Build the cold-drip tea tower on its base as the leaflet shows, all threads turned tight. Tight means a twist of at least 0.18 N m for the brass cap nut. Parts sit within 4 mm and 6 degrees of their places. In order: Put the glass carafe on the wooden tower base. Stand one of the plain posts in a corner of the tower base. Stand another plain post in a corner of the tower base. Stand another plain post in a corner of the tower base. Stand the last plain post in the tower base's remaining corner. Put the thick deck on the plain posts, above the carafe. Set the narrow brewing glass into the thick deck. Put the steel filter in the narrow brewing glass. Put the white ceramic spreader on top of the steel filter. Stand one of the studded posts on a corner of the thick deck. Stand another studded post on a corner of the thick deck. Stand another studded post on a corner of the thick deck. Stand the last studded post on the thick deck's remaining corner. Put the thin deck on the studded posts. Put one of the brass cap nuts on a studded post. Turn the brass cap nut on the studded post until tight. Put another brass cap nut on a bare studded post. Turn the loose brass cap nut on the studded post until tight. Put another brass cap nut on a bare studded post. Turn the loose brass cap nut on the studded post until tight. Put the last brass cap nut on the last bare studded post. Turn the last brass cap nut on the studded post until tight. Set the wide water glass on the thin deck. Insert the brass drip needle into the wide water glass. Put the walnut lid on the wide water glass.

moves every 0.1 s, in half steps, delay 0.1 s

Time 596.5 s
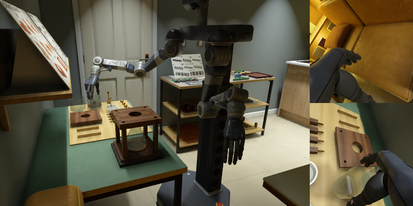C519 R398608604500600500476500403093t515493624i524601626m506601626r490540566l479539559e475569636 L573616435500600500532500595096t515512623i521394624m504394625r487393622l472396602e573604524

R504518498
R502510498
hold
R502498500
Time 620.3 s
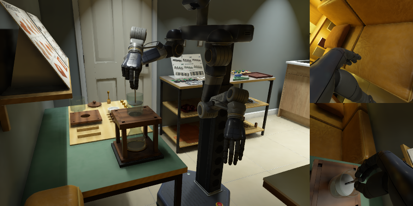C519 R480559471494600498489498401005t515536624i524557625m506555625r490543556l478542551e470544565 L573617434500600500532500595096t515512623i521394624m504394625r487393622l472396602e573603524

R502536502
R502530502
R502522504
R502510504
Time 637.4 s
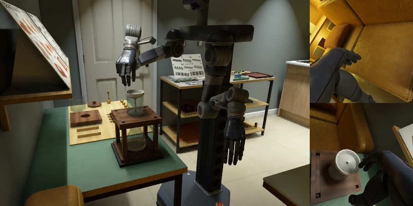C519 R472556487503600500477501403061t515507624i524583625m506584625r490540566l479539559e466547574 L573617434500600500532500595096t515512623i521394624m504394625r487393622l472396602e573604524

R458520593501476492500t500512500i500488500m500488500
R458534591501478492500t500510500i500495500m500490500
R460548585501478492500t500509500i500495500m500495500
R463558579501480492500t500503500i500497500m500497500
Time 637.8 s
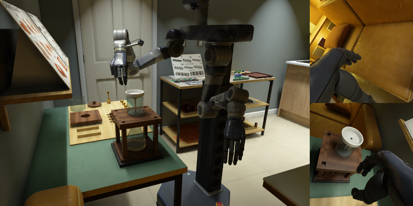C519 R463562507509600501495502400034t515521624i524571625m506569625r490540566l479539559e463557591 L573617434500600500532500595096t515512623i521394624m504394625r487393622l472396602e573603524

R467568573501482494500t500503500
R470574568501482494500t500505499i499497499m500496499r500500499e519544556
R472576564503484494500t500502500i500499500m500500501r500499500e521538552
R470578564503484494500m500501500
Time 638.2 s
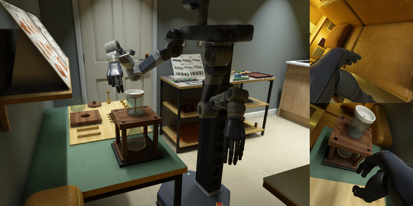C519 R456577523514599503510502400025t515527624i523567625m506566625r490540566l479539559e467568604 L573617435500600500532500595096t515512623i521394624m504394625r487393622l472396602e573604524

R472578562500484496500
R472578562500484496500
R470578564500484496500r500501500
R470578564501484494500
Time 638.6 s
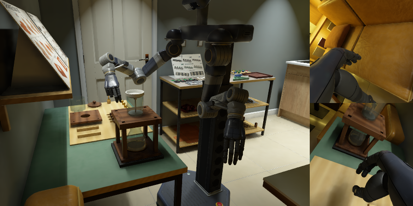C519 R449595536517598505522501402026t515526624i524567625m506568625r490540566l479539559e473576613 L573617435500600500532500595096t515512623i521394624m504394625r487393622l472396602e573603524

R472578562501484494500
R475578558500484496500
R478576548500486498500e505504514
R485570537500490498500
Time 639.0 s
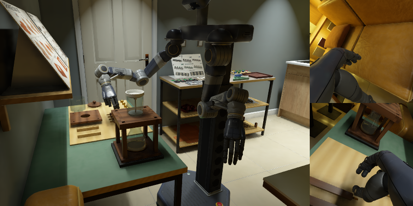C519 R443612550521598507533500406026t515526624i524567625m506568625r490540566l479539559e477580617 L573617435500600500532500595096t515512623i521394624m504394625r487393622l472396602e573603524

R492556521
R497540508
R500520502
hold
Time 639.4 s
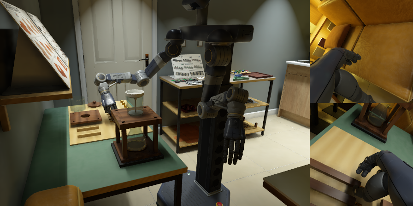C519 R441624554521597508536500407026t515526624i524567625m506568625r490540566l479539559e478581618 L573617435500600500532500595096t515512623i521394624m504394625r487393622l472396602e573604524

hold
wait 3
R502498498
hold
hold
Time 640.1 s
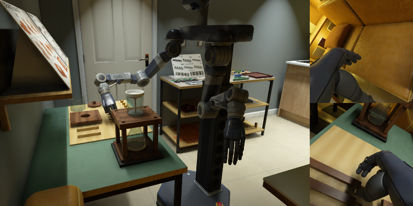C519 R441624553521597508536500407026t515526624i524567625m506568625r490540566l479539559e478581618 L573617435500600500532500595096t515512623i521394624m504394625r487393622l472396602e573604524

hold
R502510500500498500500
R504522498
R504526498
R504522500
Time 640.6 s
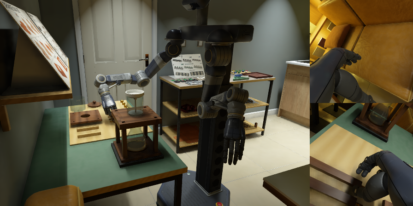C519 R441626553521597508537500407026t515526624i524567625m506568625r490540566l479539559e478582617 L573617435500600500532500595096t515512623i521394624m504394625r487393622l472396602e573604524

R502520502
R502518502
R502510500
hold
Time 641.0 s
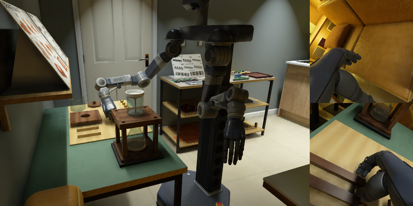C519 R442632553521597508537500407026t515526624i524567625m506568625r490540566l479539559e479583617 L573617435500600500532500595096t515512623i521394624m504394625r487393622l472396602e573604524

hold
Rt500504500i500496500m500497500
Rt500505500i500495500m500496500
Rt500505500i500495500m500496500
Rt500505500i500495500m500496500
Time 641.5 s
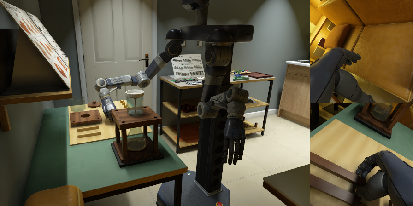C519 R442632553521597508537500407021t515529625i524564626m506566625r490540566l479539559e479583617 L573617435500600500532500595096t515512623i521394624m504394625r487393622l472396602e573604524

Rt500505500i500495500m500496500
Rt500499500i500499500m500496501
Rt500502499i499498499m500501500
Rt500511497i499494498m500497498r500500499l500500499
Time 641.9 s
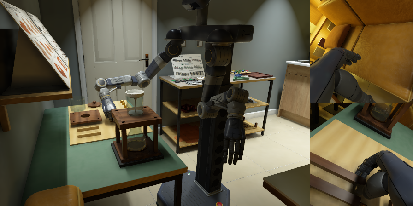C519 R442632553521597508537500407016t515530625i524561626m506561626r490540566l479539559e479583617 L573617435500600500532500595096t515512623i521394624m504394625r487393622l472396602e573604524

Rt501519494i498491497m500494497r500500497l500500497
Rt502523492i498488496m499490496
Ri498488496r500500497l501500497
Rr500500497l501501498
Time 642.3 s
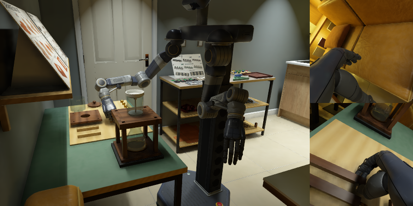C519 R442632553521597508537500407013t515533624i524561626m506561625r490540563l479539557e479583617 L573617435500600500532500595096t515512623i521394624m504394625r487393622l472396602e573604524

Rl501501498
Rr500500497l500500498
hold
R502496500r500500497l500500498
R502480500
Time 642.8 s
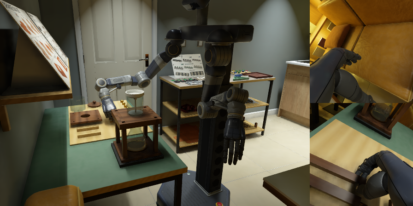C519 R442632553521597508537500407012t514533624i524560626m506561625r491540559l479540554e479583617 L573617435500600500532500595096t515512623i521394624m504394625r487393622l472396602e573604524

R502458500
R503438494499500506500t503522492r499501499l500501499
R505426486497500512500e493488511
R508418473492500519500e495492512
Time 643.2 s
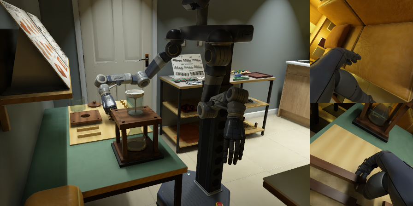C519 R442624552519598508537500407012t514533624i524560626m506561625r490540558l479540552e479582618 L573617435500600500532500595096t515512623i521394624m504394625r487393622l472396602e573604524

R512416461488500525500i498488496r500501499l500501499e497496506
R514416455487500529500
R514416455487500533500
R512416455487500533500r500502499
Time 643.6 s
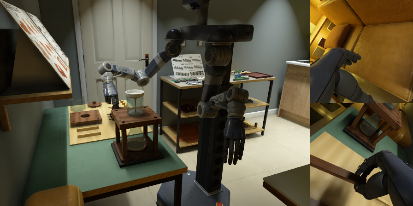C519 R443603543497600499537501407012t514533624i524560626m506561625r490542556l478542551e478580619 L573617435500600500532500595096t515512623i521394624m504394625r487393622l472396602e573604524

R512416453485500533500
R514418453485500533500
R514420453487500533500
R514422453487500533500e475474484
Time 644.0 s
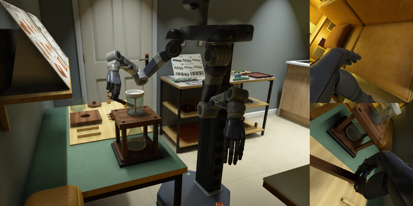C519 R444587533475596490537500407012t514533624i524560626m506561625r490543556l478542551e476578617 L573617435500600500532500595096t515512623i521394624m504394625r487393622l472396602e573604524

R514426453487500533500
R514432455487498533500
R512436455485498533500
R512442455485500533500
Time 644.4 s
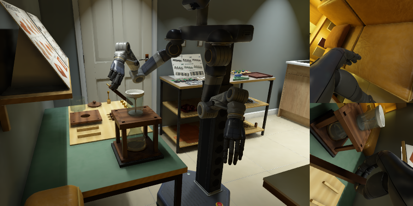C519 R446570522452585482537501407012t514533624i524560626m506561625r490543556l478542551e470573613 L573617435500600500532500595096t515512623i521394624m504394625r487393622l472396602e573604524

R514446453487500533500
R512450453487500533500
R512454455485500533500
R512458455485498533500
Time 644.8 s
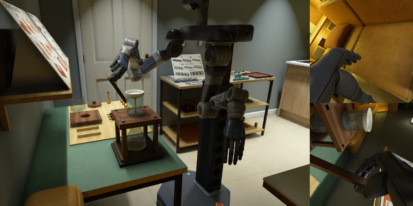C519 R448558511432569474537501407012t514533624i524560626m506561625r490543556l478542551e468569607 L573617435500600500532500595096t515512623i521394624m504394625r487393622l472396602e573604524

R512460453487498533500
R512462451487500535500
R515464445487500533500
R520466434487500531500
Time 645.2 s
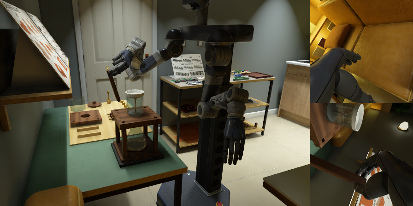C519 R449548500417546467537501407012t514533624i524560626m506561625r490543556l478542551e467568600 L573617435500600500532500595096t515512623i521394624m504394625r487393622l472396602e573604524

R525468420487500529500
R534476413490498523500e506478432
R538488409495498514500t504521492
R540494407497500506500
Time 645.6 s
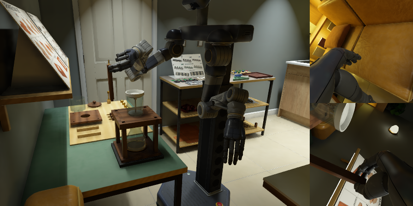C519 R454541483410525464537501407012t514533624i524560626m506561625r490543556l478542551e468565587 L573617434500600500532500595096t515512623i521394624m504394625r487393622l472396602e573604524

R542498407
R542500411
R542504415
R540518431
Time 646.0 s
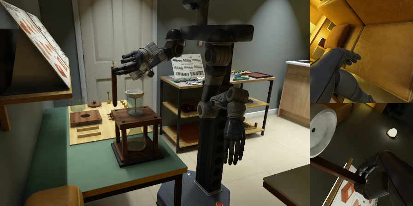C519 R463540462409522464537501407012t515533624i524561626m506561625r490543556l478542551e473559568 L573617434500600500532500595096t515512623i521394624m504394625r487393622l472396602e573604524

R539530449
R531534471
R521528486
R510516495
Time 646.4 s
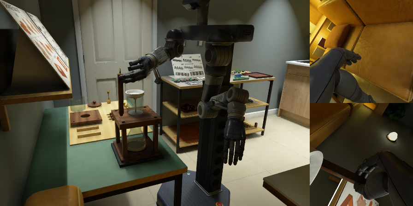C519 R471545449409523464537501407012t515533624i524561626m506561625r490543556l478542551e481558559 L573617434500600500532500595096t515512623i521394624m504394625r487393622l472396602e573603524

hold
R502498504
R502498504
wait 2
R500498504
R499498506
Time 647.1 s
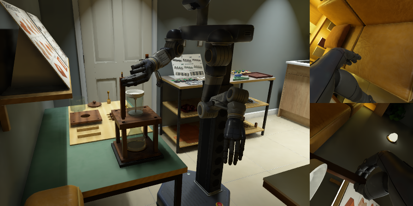C519 R472548448410523464537501407012t515533624i524561626m506561625r490543556l478542551e482559558 L573617434500600500532500595096t515512623i521394624m504394625r487393622l472396602e573603524

hold
hold
hold
R499506506498498498500
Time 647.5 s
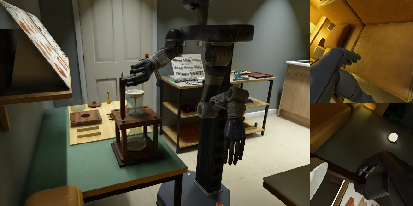C519 R472548448410523464537501407012t515533624i524561626m506561625r490543556l478542551e482559558 L573617434500600500532500595096t515512623i521394624m504394625r487393622l472396602e573604524

R499514508496494498500
R499516506
R500512504
R502512504
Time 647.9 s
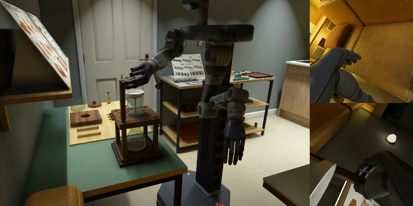C519 R472551449411523461540499408012t515533624i524561626m506561625r490543556l478542551e481562561 L573617434500600500532500595096t515512623i521394624m504394625r487393622l472396602e573603524

R502512504
R500510502
R500508502t502521493i498487495m500491496
R502506504
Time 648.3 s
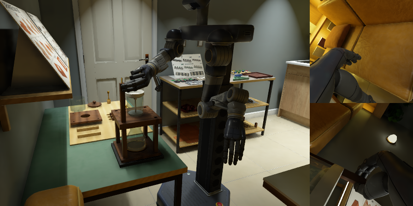C519 R472553449411523461540499408012t515533624i524561626m506561625r490543556l478542551e481563561 L573617434500600500532500595096t515512623i521394624m504394625r487393622l472396602e573604524

R502502504500500498500
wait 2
Rt502516495i498491497m500494498
Rt501506498i499497499m500498499
Rt500499500i500501500m500501500
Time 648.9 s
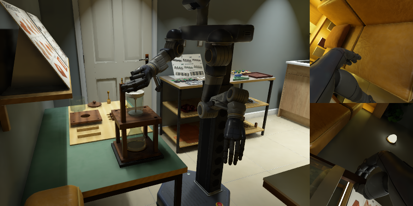C519 R472554449411524461540498408013t515533624i523560626m506561625r490543556l478542551e482564561 L573617434500600500532500595096t515512623i521394624m504394625r487393622l472396602e573603524

Rt500498500i500502500m500502500
Rt500497500i500503500m500503500
Rt500496500i500504500m500504500
Rt501495500i500506500m500505500r500498504l500498504
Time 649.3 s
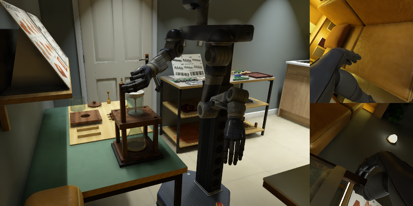C519 R472554449411524461540499408019t514530625i523563626m506564625r490543556l478542551e482564561 L573617434500600500532500595096t515512623i521394624m504394625r487393622l472396602e573604524

Rr500499503l500499503
Rr500498506l501498506
Rr500499504l500500503
Rr500500504l500500503
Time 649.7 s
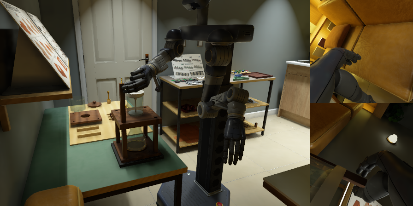C519 R472554449411524461540499408028t515525625i523569626m506568625r490541561l479540556e482564561 L573617434500600500532500595096t515512623i521394624m504394625r487393622l472396602e573604524

Rr500500502l500500502
Rr500500502
Rr500500502
Rr500500502l501500501
R504496504t500501500i500499500r500499501
R513484507r500499501e494488497
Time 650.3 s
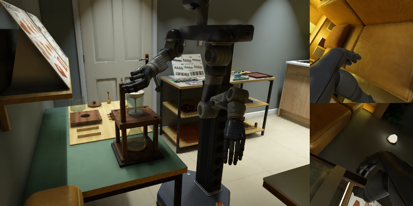C519 R472554449411524461540499408028t515525625i523569626m506568625r490541565l479540559e482564561 L573617434500600500532500595096t515512623i521394624m504394625r487393622l472396602e573604524

R523470516
R521462538
R511462559
R491474582
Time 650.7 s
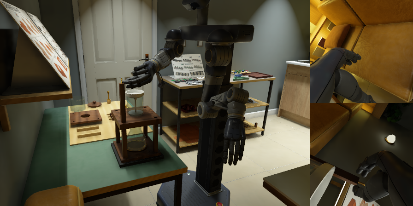C519 R475549452411524461540499408027t515526624i523568626m506568625r490540566l479540559e480562562 L573617434500600500532500595096t515512623i521394624m504394625r487393622l472396602e573604524

R473484596
R467492603
R465498603502502496500
R467506601505502490500e479522580
